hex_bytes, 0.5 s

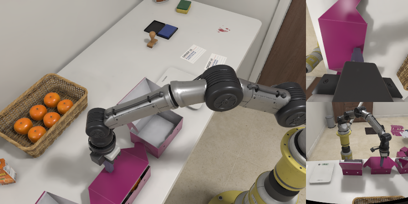R -132 749 368, -1 100 1, -84 -2 54, 0. Camera 838, 0 76 64, 100 0 0

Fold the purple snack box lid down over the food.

804851862800800800FFF
